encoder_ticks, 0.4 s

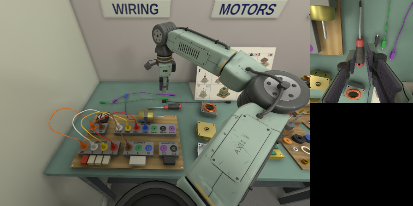R joints 53 111 -80 94 110 -100 131, 728 -33 137, 0 -5 -100, 100 5 -1, 19. Torso joints 619. Base. Camera 238 2 503, 73 2 -69, 2 -100 0
2655,3310,1138,3123,3301,914,3541,19,619,0,0,2048

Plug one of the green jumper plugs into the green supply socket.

2456,3325,933,2989,3141,875,3594,19,620,0,0,2048
